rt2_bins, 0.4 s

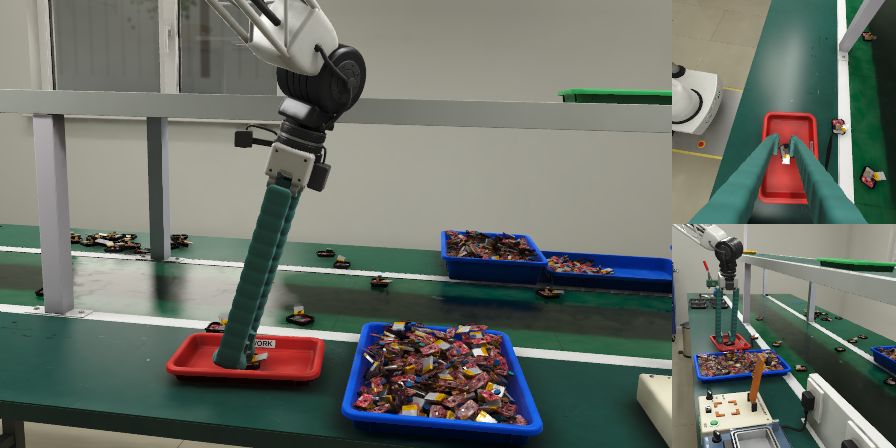R 621 -133 788, 0 29 -96, 100 4 1, 24. Camera -214 -412 1136, 97 16 -18, 16 -99 3

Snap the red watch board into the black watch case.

0 128 128 123 128 128 128 222
